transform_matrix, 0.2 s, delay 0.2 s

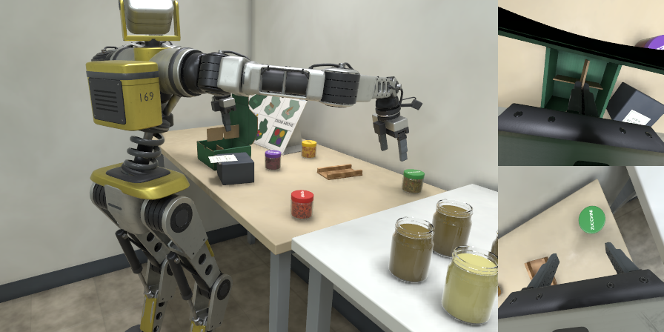R 476 -567 928, 27 -15 -95, -64 -77 -6, 86. L 416 43 936, 13 -6 -99, -44 -90 0, 2. Base. Camera -670 -822 1250, 77 54 -32, 57 -82 0
right matrix: 0.723 -0.636 0.270 0.476 -0.620 -0.769 -0.153 -0.567 0.305 -0.057 -0.951 0.928; gripper: 0.086
left matrix: 0.887 -0.443 0.130 0.416 -0.438 -0.897 -0.063 0.043 0.145 -0.001 -0.989 0.936; gripper: 0.002
base: 0.000 0.000 0.000

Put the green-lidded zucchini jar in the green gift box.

right matrix: 0.712 -0.654 0.256 0.494 -0.613 -0.756 -0.230 -0.618 0.344 0.007 -0.939 0.926
left matrix: 0.887 -0.443 0.130 0.416 -0.438 -0.897 -0.063 0.043 0.144 -0.001 -0.990 0.936; gripper: 0.000
